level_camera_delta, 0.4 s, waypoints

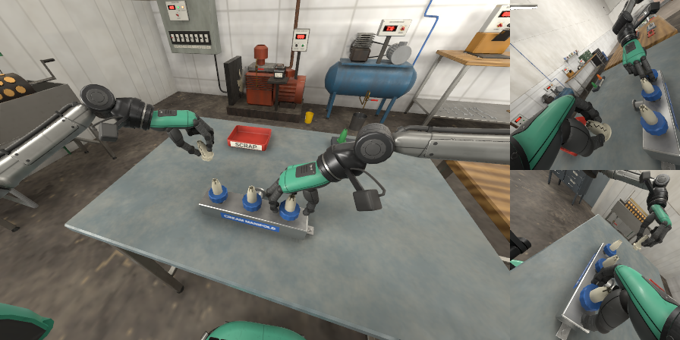R 80 352 236, 1 100 0, -97 1 24, 57, tips 15 10 124, 24 83 125, 6 83 125, -10 40 66, -22 40 59. L -146 274 379, 35 93 11, -88 36 -30, 17, tips 15 -29 124, 24 -61 125, 7 -61 125, -10 -43 56, -22 -42 51. Base. Head 7 35. Camera 430, -1 69 73, 100 2 0

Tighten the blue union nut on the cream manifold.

R500500501499406501500t500500500i500500500r500500500l500500499 L499500500500500500485t501490497i499507498m500503499r500500500l501500500 B500500500
